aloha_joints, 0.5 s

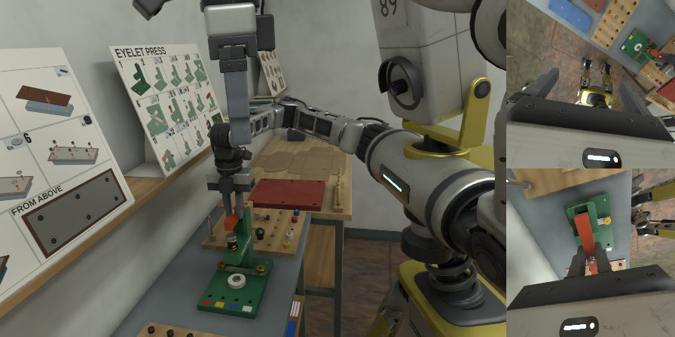R joints 107 51 -100 108 101 -90 164, 421 -209 1030, 0 0 -100, -95 30 0, 19. L joints 161 18 -131 70 -27 109 -143, 376 147 1347, 0 0 -100, 0 -100 0, 110. Torso joints 425. Base. Camera 369 530 1429, -1 -94 -35, -100 4 -8
[2.810, 0.313, -2.287, 1.214, -0.479, 1.895, -2.501, 1.00, 1.866, 0.883, -1.739, 1.889, 1.767, -1.570, 2.867, 0.17, 0.425, 0.000, 0.000, 0.000]

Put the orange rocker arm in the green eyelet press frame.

[2.811, 0.313, -2.287, 1.215, -0.479, 1.895, -2.501, 1.00, 1.837, 0.886, -1.750, 1.896, 1.738, -1.544, 2.869, 0.00, 0.425, 0.000, 0.000, 0.000]
